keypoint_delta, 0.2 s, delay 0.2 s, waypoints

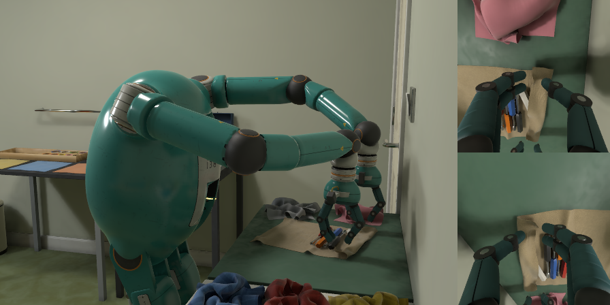R 274 428 1211, -3 100 1, -87 -3 50, 27, tips 0 -23 145, 12 21 147, -12 21 147. L 380 429 1389, -1 100 1, 87 1 -50, 24, tips 0 21 146, 12 -20 147, -12 -20 147. Base. Camera 1299, 0 17 98, 100 1 0

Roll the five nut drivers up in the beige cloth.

R505524493490502506490498506t500500500i500499500m500499500 L507524493490502506490498506t500499500i500500500m500501500
